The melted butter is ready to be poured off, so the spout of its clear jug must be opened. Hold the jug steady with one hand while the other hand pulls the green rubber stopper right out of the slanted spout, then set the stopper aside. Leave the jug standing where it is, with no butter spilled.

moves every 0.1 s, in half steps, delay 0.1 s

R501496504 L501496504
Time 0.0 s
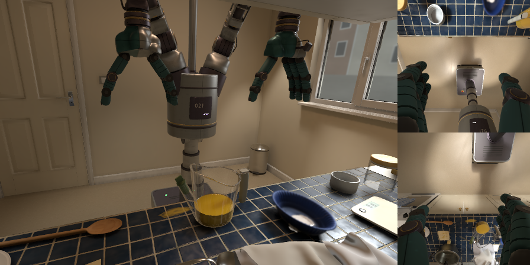C516 R446520448500600501593500537202t500381732i537616735m500616735r463616735e416359526 L580515472500600500407500463202t500620732i537383734m500383734r463383734e570361562

Ri500504499r500504499
Ri500517493r500517493
Ri500527487r500527487
Ri500531483r500531483
Ri500522486r500522486
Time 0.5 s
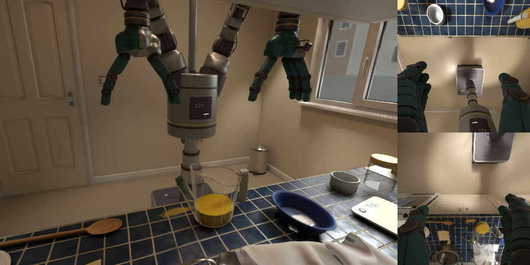C516 R446520448500600501593500537202t500381732i537633728m500616735r463633728e415359526 L580514472500600500407500463202t500620732i537383734m500383734r463383734e570361562

Ri500520485r500520485
Ri500513489r500513489
hold
Rt500501500 Lt500499500i500501500m500501500r500501500
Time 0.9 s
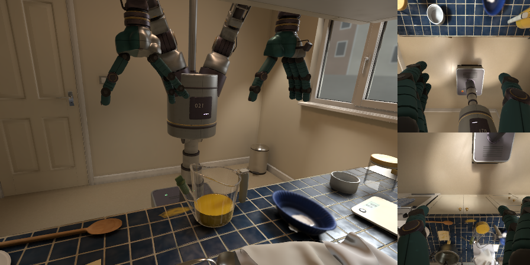C516 R446520448500600501593499537202t500380732i537663708m500616735r463663708e415359526 L580514472500600501407500463202t500620732i537383734m500383734r463383734e570361562

R505498496500502500500t500506500m500494500 L498500499498502501500t500494500i500506500m500506500r500506500
R509498487500508500500t500511500m500489500 L493504492496506501500t500488500i500512500m500512500r500512500
R518500470499516498500t500511500m500489500 L486510479492510502500t500489500i500512500m500512500r500512500
R527504450499524498500t500509499m500489499 L477516463488516503500t500491500i500504500m500504500r500504500
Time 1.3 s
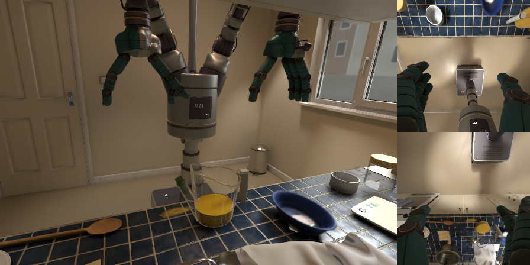C516 R447520446500600501594499534194t500387732i537660711m500609735r463660711e416359525 L579515471500600499407500464194t500613732i537391735m500391735r463391735e570361561

R537506435501532496500t500507499m500489499 L469524451483524505500t500494500i500504500m500504500r500504500
R543508425501536496500t500506500m500489500 L462528440479528506500t500502501i500502500m500502500r500502500
R545508418499538496500t500507500m500488500 L458532435477530507500t500493503i500508501m500508501r500508501
R545508418499538496500t500508500m500487500 L456530434477530507500t500499499i500502500m500502500r500502500
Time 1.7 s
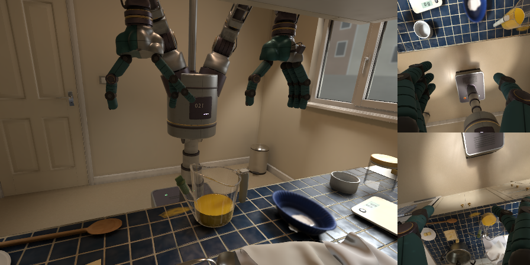C516 R453521434503600502599497514169t500397732i537659711m500595734r463659711e420365516 L573520461496599490402494480179t500605733i537398735m500398735r463398735e572364558

R547508418498540494500t500508500m500488500 L458530433477530507500t500494500i500502500m500502500r500502500
R547508418496540495500t500508500m500488500 L458530433475530507500t500485501i500508501m500508501r500508501
R545508418496540495500t500508499m500488500 L457530431475530507500t500500499i500500499m500500499r500500499
R545508418496538495500t500509500m500488500 L458532433475530507500t500505498i500496499m500496499r500496499
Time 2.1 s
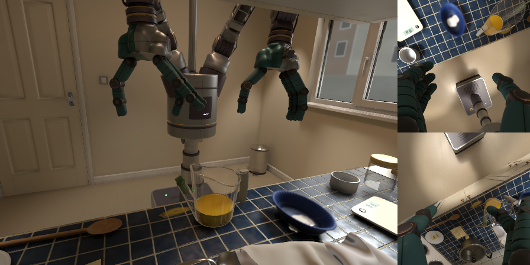C516 R462524416506600502599494485144t500406732i537659711m500579734r463659711e428375504 L564527446489597478401490502166t500598734i537403735m500403735r463403735e577372552

R547508418496538495500t500510500m500488500 L457532431475530507500i500494499m500494499r500494499
R547508418496538495500t500510500m500488500 L460532433474530510500
R547508418496540495500t500510500m500488500 L460532433474530510500
R545508418496540495500t500511500m500488500 L461530432476530509500
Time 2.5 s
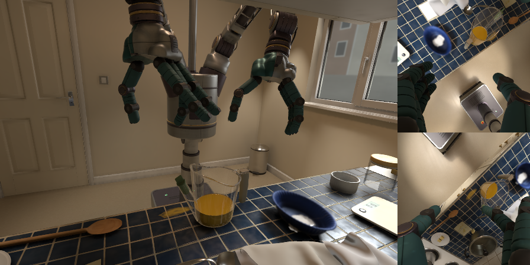C516 R472526399509600501590492458118t500417732i537659711m500564734r463659711e436387495 L554534432480592467404488526174t500602732i537400735m500400735r463400735e584383546

R547508418496540495500t500511500m500488500 L457530431476530509500
R545508418496538495500t500510500m500495500 L459532431476530509500e566618470
R541516426494538495500t500511500m500495500 L459534431474530510500e565628473
R537524439494538495500t500512500 L461534432474530510500e557636473
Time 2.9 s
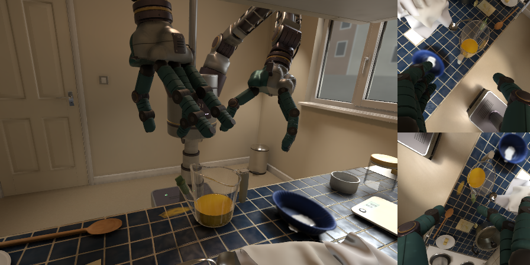C516 R481529382512599499574490434093t500430732i537659711m500551734r463659711e446402486 L545541417467586461413489548174t500602732i537400735m500400735r463400735e594400539

R528534459494536495500t500512500 L459534439474528510500e549640475
R519540478496532495500t500512500 L461538445476528509500e540646480
R508538493497526497500t500502499i500504496m500494499r500504496 L464538454476526509500e531642485
R502528501495518497500t500510498i500501499m500481496r500501499 L470538467478522509500e521630488
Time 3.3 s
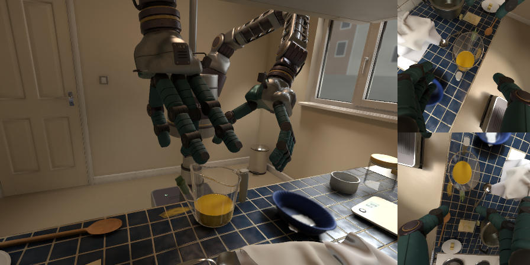C516 R487536372513599495554489417077t500443732i537659711m500548735r463659711e452414481 L536549403454578458427494568174t500602732i537400735m500400735r463400735e602425534

R501512504t500505500i500505495m500501500r500505495 L479530479481514506500e517604495
R500500506498502499500t500510499i500504497m500494499r500504497 L488520489487508504500e510576497
Rt500500501i500506494m500511502r500506494 L495508497493504504500
Ri500506494r500506494
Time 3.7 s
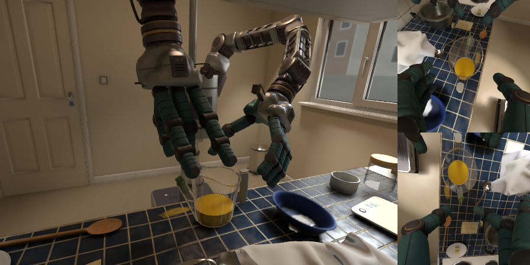C516 R487540371514599493547487413062t500451731i537659712m500541733r463659712e452414481 L531556398446572456437500577174t500602732i537400735m500400735r463400735e605443533

Ri500504497r500504497
R501496504t500499500
hold
hold
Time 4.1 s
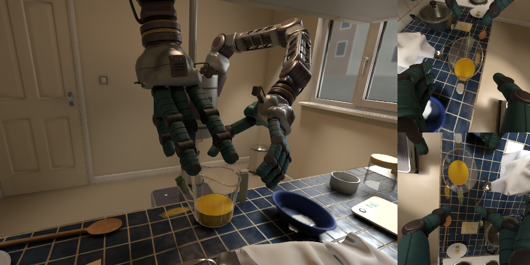C516 R487540371514599493547487413070t500450732i537664706m500548734r463664706e452414481 L530556397445571456437500578174t500602732i537400735m500400735r463400735e606446533

L501496502
R502494506 L501494504
R502492508 L502492506
L502490506
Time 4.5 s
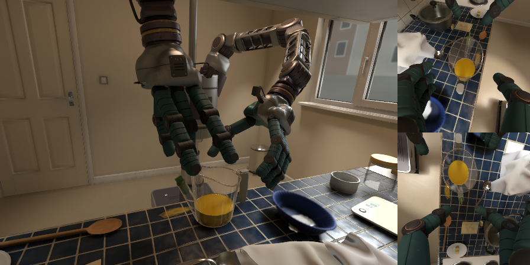C516 R487540371514599493547487413070t500450732i537664706m500548734r463664706e452414481 L530556397445571456437500578174t500602732i537400735m500400735r463400735e606446533

hold
hold
L501498502
Lt500498500i500501500m500501500r500501500
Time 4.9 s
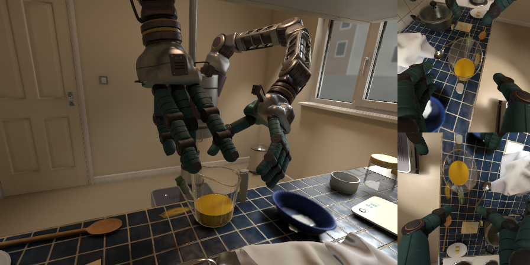C516 R487540372514599493547487413070t500450732i537664706m500548734r463664706e452413481 L530556398445571456437500578174t500602732i537400735m500400735r463400735e606445533

Rt500506500m500494500 L498498501t500492500i500506500m500506500r500506500
R501496504t500511500m500489500 L493502498t500487500i500511500m500511500r500511500
R501500504t500512500m500488500 L486512494498498499500t500490500i500512500m500512500r500512500
R501506502t500512500m500488500 L477524486t500494500i500505500m500505500r500505500
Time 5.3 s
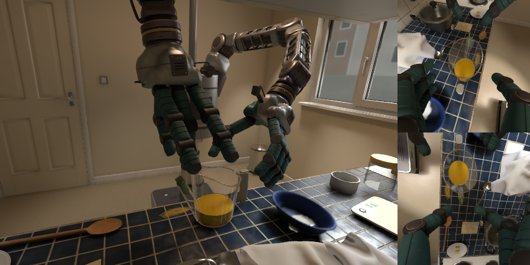C516 R487540372514599493547487413060t500455732i537664706m500542734r463664706e452413481 L530556397445571456437499578161t500595732i537406735m500406735r463406735e605446533

R501508502t500512500m500488500 L471534479t500502500
R501510502t500503499i500499501m500496499r500499501 L466540475500498500500t500499501i500504500m500504500r500504500
R503510503498498501500t500512496i500493506m500483494r500493506 L465542473t500502500i500503500m500503500r500503500
R504510505t500504500i500500501m500497500r500501500 L464540475t500496500
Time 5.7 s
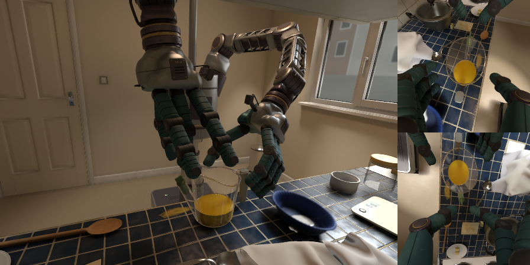C516 R487542371514599493547487413034t500467732i537664706m500529734r463664706e452415481 L524563393445571455437500577152t500592732i537412735m500412735r463412735e599452528

R504508505t500505499i500499501m500492498r500499501 L471536477t500490500i500506500m500506500r500506500
R501508504t500513496i500493506m500481493r500493506 L474530483t500488500i500512500m500512500r500512500
R501510502500498500500t500498501i500502498m500502501r500502499 L482522487t500490500i500512500m500512500r500512500
R501512502t500506499i500498502m500494499r500498502 L487514491t500493500i500512500m500512500r500512500
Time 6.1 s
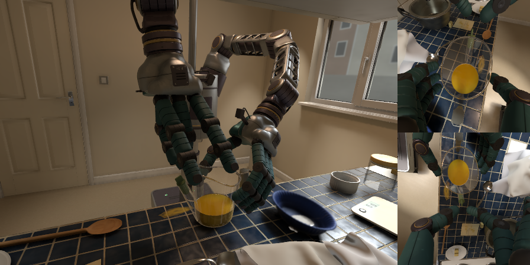C516 R488545371514599492548487413012t500475729i537660710m500516730r463660710e453416480 L518572387445571456437499577136t500584732i537420734m500420734r463420734e591461524

R503510503t500493503i500506495m500514506r500506495 L493506496t500494500i500512500m500512500r500512500
R503508503 L498500499t500494500i500512500m500512500r500512500
R501504504i500503497 Lt500492500i500512500m500512500r500512500
R501502504 L501496504t500503500i500512500m500512500r500512500
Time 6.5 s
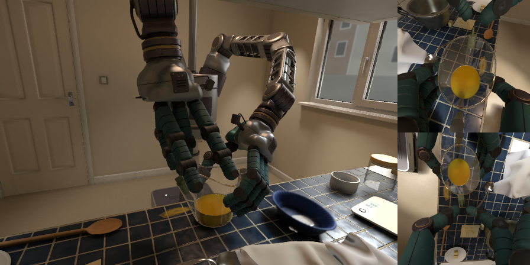C516 R488548371514599493549487414020t500474731i537663708m500522734r463663708e453419480 L516574385445571455436500577113t500577732i537435734m500435734r463435734e588463523

Rt500499501 L501498504i500512500m500499500r500512500
L501500504t500492500i500502500m500502500r500501500
Lt500477499i500503499m500505499r500502499
L499500504t500466496i500508498m500514498r500507498
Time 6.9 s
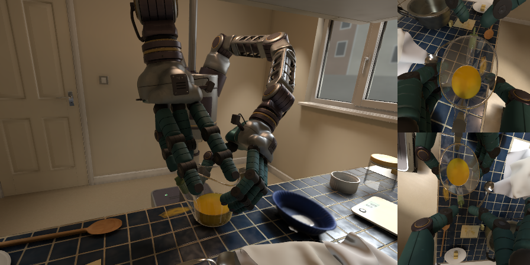C516 R488549371514599493549487414026t500471732i537664707m500525735r463664707e453419479 L516574385446571455436500577112t500579732i537444735m500439735r463446735e588463523

Lt500468496i500513498m500515498r500511498
R501496504 Lt500468497i500516498m500518498r500515498
Lt500469497m500519498
hold
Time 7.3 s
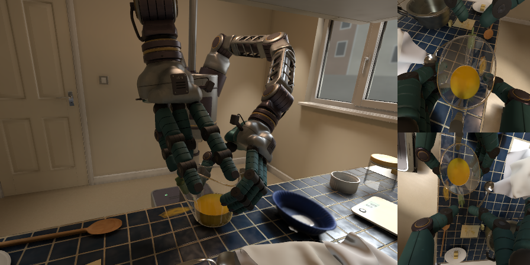C516 R488549371514599493549487414026t500471732i537664707m500525735r463664707e453419479 L515575386446571454436500577107t500573732i537442734m500439734r463443734e588463522

hold
R501502504
R501508504
R502518506
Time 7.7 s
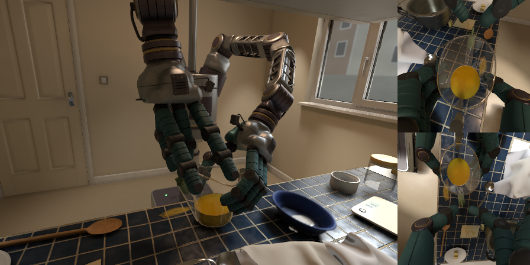C516 R488549371514599493549487414026t500471732i537664707m500525735r463664707e453419479 L515575385446571454436500577107t500573732i537442734m500439735r463444734e588463522

R502520506500500500500t500503500m500497500
R502520506t500505500m500495500
R501512504t500505500m500495500
Rt500505500m500495500
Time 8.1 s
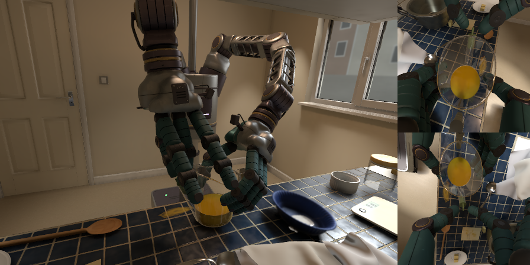C516 R488554371514599493549487414021t500474732i537664707m500523735r463664707e453422479 L515575385446571454436500577107t500573732i537442734m500439735r463444734e588463522

R501498504t500505500m500495500
Rt500505500m500495500
Rt500505500m500495500
Rt500505500m500495500
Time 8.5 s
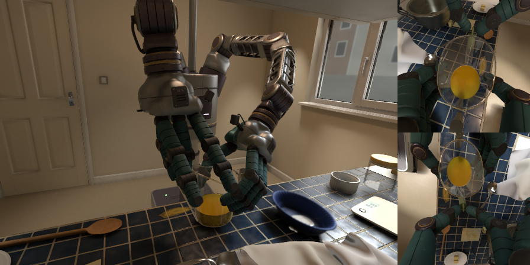C516 R488555371514599493549487414009t500480732i537664707m500517735r463664707e453423478 L515575385446571454436500577107t500573732i537442734m500439735r463444734e588463522

Rt500505500m500495500
Rt500505500m500499500
Rt500509496i500496503m500485493r500498502
Rt500518491i500490508m500470485r500493506
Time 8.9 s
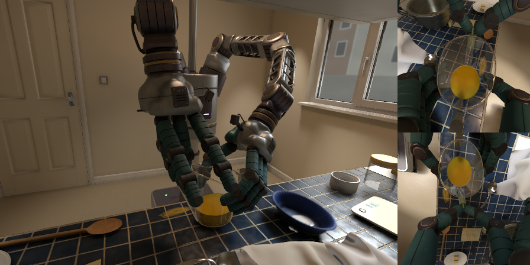C516 R488555371514599493549487414002t500484733i537664707m500514735r463664707e453423478 L515575385446571454436500577107t500573732i537442734m500439735r463444734e588463522

Rt500526486i500490508m500459476r500488510
Rt500525487i500490508m500460477r500489509
Rt500525487i500490507m500460477r500490508
R501490502i500489507r500490507
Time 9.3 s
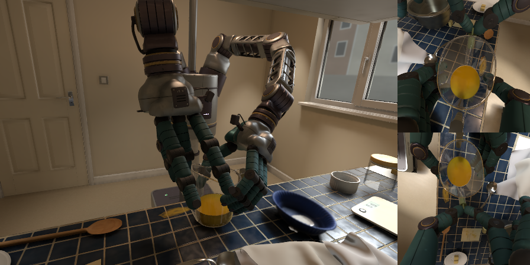C516 R488555371514599493549487414000t500486731i537653715m500512734r463653716e453423478 L515575385446571454436500577107t500573732i537442734m500439735r463444734e588463522

R499486502i500489507r500492506
R496482501i500489507r500494504
R494480500i500489506r500495503 L503498503
R491474498i500489506m500460478r500497502
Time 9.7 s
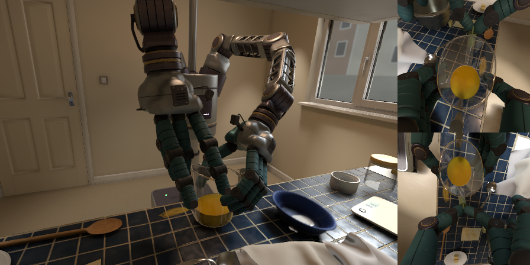C516 R487554371514599493549487414000t500486731i537639724m500512734r463643723e453422479 L515575385446571454436500577107t500573732i537442734m500439735r463444734e588463522

R489470497i500489506r500497502
R489466497
R488464495
R489466497
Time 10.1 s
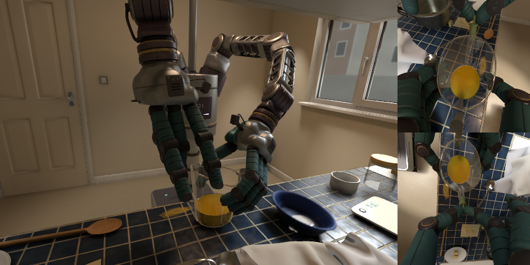C516 R485549370514599493549487414000t500486731i537626732m500512734r463639726e452420479 L515575385446571454436500577107t500573732i537442734m500439735r463444734e588463522

R489470499
R493476498
R496482499
hold
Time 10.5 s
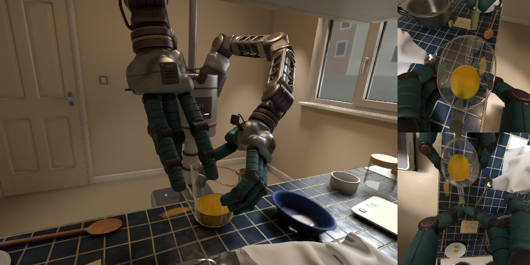C516 R483543368514599493549487414000t500486731i537625732m500512734r463639726e451419479 L515575385446571454436500577107t500573732i537442734m500439735r463444734e588463522

hold
hold
R494498500499498502500 Lt500484499i500508499m500509499r500508499
R482500495496496507500 Lt500501500i500501500m500501500r500501500
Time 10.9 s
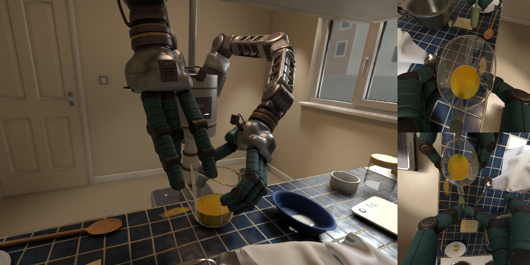C516 R482543368514599493549487414000t500486731i537625732m500512734r463639726e451419479 L515575385446571454436500577107t500573732i537442734m500439735r463444734e588463522

R463506488491492513500 Li500499500m500499500r500499500
R449510482486488517500 Lt500501500i500498500m500498500r500498500
R430516475483484522500 Lt500501500i500497500m500498500r500497500
R425520470480484525500 Lt500502500i500497500m500497500r500497500
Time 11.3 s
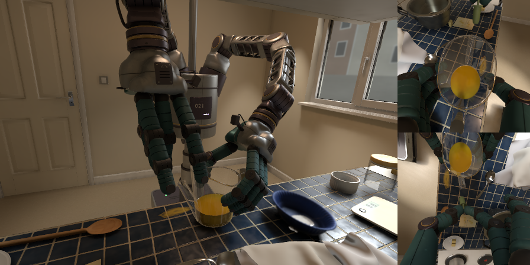C516 R476545365507599489554487417000t500486731i537625732m500512734r463639726e451419479 L516575385446571455436500577111t500576731i537440735m500437735r463442734e588463522

R428532473478484525500 Lt500508500i500488500m500489500r500487500
R441546477478484525500 Lt500513500i500481500m500484500r500479500
R454564486480484525500 L504490507t500516500i500479500m500481500r500477500
R471576492481486522500 L509484510t500517500i500480500m500482500r500479500
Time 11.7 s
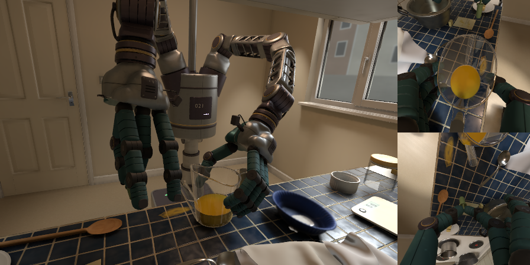C516 R461552358494597476566486426000t500486731i537625732m500512734r463639726e452418480 L516575385446571454436500577128t500583732i537428735m500427735r463429735e588463523

R482582497485488519500 L520472517t500511500i500484500m500484500r500483500
R490580501487492514500 L529458527500500500500t500508500r500490500
R495570504492496509500 L542440538t500503500
R500558506 L551428546t500501500
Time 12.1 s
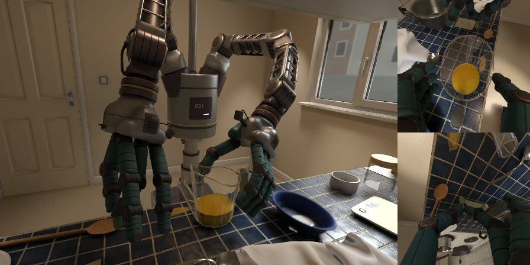C516 R456568356485593467573488433000t500486731i537625732m500512734r463639726e458424478 L519571388446571454435501576164t500599732i537406735m500406735r463406735e593458525

R502540506 L558420550t500499500
R501524504 L557416552t500499500e558452541
R501510502 L554420549
R501502504 L550430544
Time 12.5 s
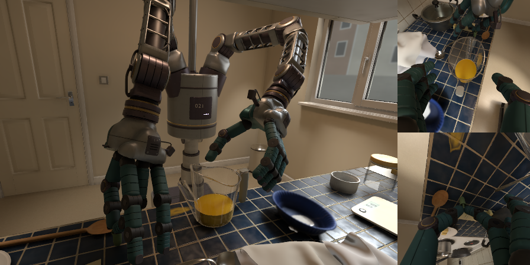C516 R455578356483592466573489433000t500486731i537625732m500512734r463639726e460432477 L530557397447570452434502575165t500599732i537405735m500405735r463405735e606443533

R502502506 L537450533
L523466520
R501496502 L509482510
hold
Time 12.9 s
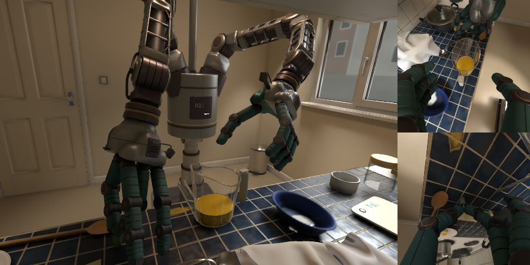C516 R455579356483592465574488433000t500486731i537625732m500512734r463639726e460432477 L538546404447571453435502576165t500598732i537405735m500405735r463405735e613434540

hold
hold
hold
hold
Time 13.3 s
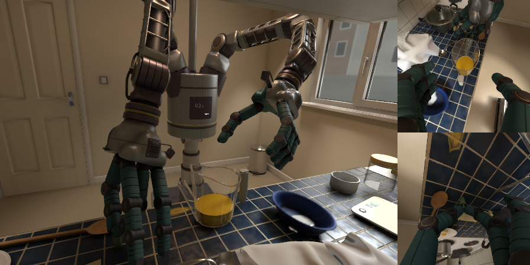C516 R455579356483592465574488433000t500486731i537625732m500512734r463639726e460432477 L538546404446571454436500576165t500598732i537405735m500405735r463405735e614434541

hold
hold
hold
Rt500513494m500479490
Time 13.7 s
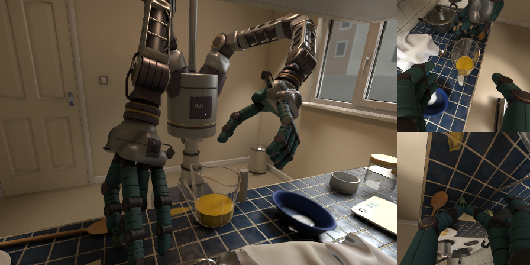C516 R455579356483592465574488433000t500486731i537625732m500512734r463639726e460432477 L538546404446571454436500576165t500598732i537405735m500405735r463405735e614434541

R497494503t500499500m500499500
Rm500501500
Rt500499500m500501500 L499496502
Rt500499499m500501499
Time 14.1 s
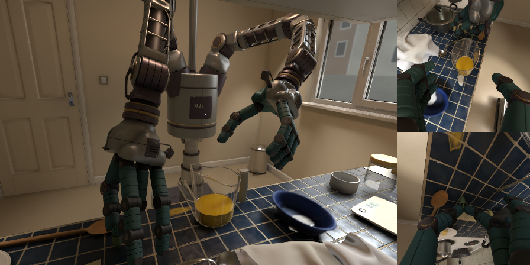C516 R455579356483592465574488433002t500484732i537625732m500514735r463639726e459432477 L538546404446571454436500577165t500598732i537405735m500405735r463405735e614435541

R501496504t500498499m500502499
Rt500491500i500516491m500509500r500510493 L501496504
Rt500487500i500522488m500513500r500518487
Rt500490501i500526484m500509501r500518486
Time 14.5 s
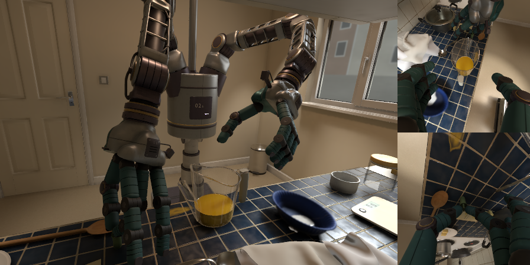C516 R455579356483592465574488433009t500481731i537628731m500517734r463641725e460432477 L538546404446571454436500577165t500598732i537405735m500405735r463405735e613434540

Ri500521485m500504500r500513490
Ri500516488r500509492
Ri500510492r500506495
R501490504t500494500i500505496m500506500
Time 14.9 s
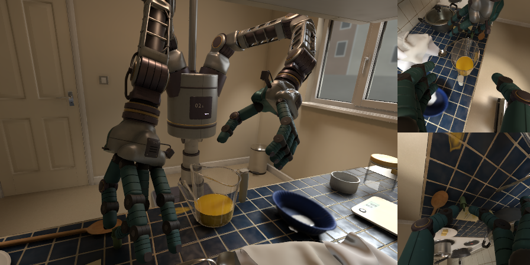C516 R455579356483592465574488433027t500471732i537659711m500526734r463660710e460432477 L538546404446571454436500577165t500598732i537405735m500405735r463405735e613434540

R501480504t500489500i500501499m500511500r500502498
R501460504t500484500i500503497m500515500
R501438504t500483500m500517500
R501418502t500483500i500503497m500517500r500504496
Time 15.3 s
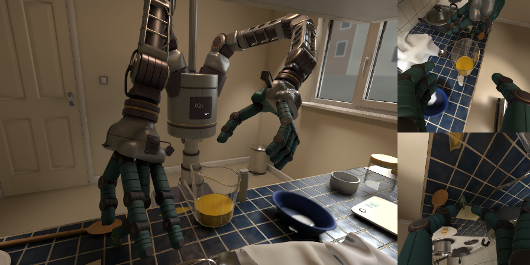C516 R455576356483592465574488433047t500461732i537662709m500536734r463661709e459429477 L538546404446571454436500577165t500598732i537405735m500405735r463405735e613434540

R502406501i500504496m500511500
R501400504
R501400502i500505495
R501416502
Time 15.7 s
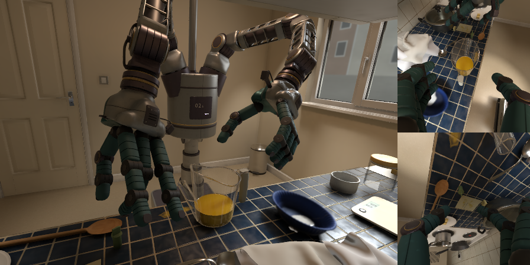C516 R455560356484592464574487434078t500446732i537661710m500552734r463660710e458417481 L538546404446571454436500577165t500598732i537405735m500405735r463405735e614435540

R501438502
R501464504
R501484502501500502500
hold
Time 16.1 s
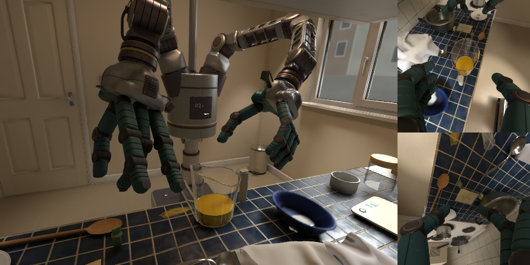C516 R455547356484592465574487434079t500445732i537661710m500552734r463661710e457409483 L538546404446571454436500577165t500598732i537405735m500405735r463405735e613435540

hold
R499494504
hold
L501496504
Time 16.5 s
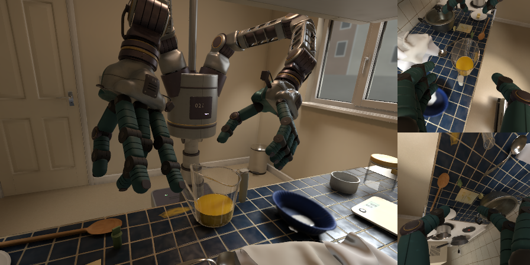C516 R455547356483592465574488434079t500445732i537661710m500552734r463661710e457409483 L538546404446571454436500577165t500598732i537405735m500405735r463405735e613434540

hold
hold
hold
hold
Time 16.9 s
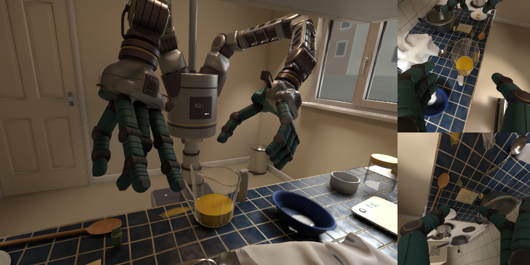C516 R455547356483592465574488434079t500445732i537661710m500552734r463661710e457409483 L538546404446571454436500577165t500598732i537405735m500405735r463405735e613434540

hold
hold
hold
hold
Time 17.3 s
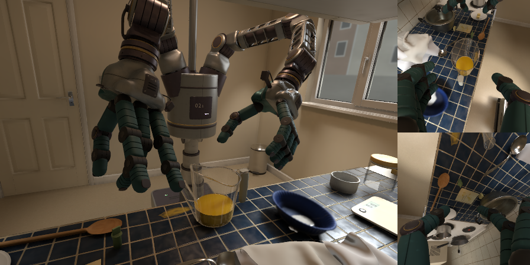C516 R455547356483592465574488434079t500445732i537661710m500552734r463661710e457409483 L538546404446571454436500577165t500598732i537405735m500405735r463405735e613434540

hold
hold
hold
hold
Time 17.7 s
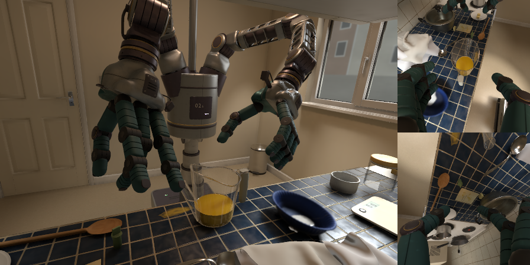C516 R455547356483592465574488434079t500445732i537661710m500552734r463661710e457409483 L538546404446571454436500577165t500598732i537405735m500405735r463405735e613434540

done
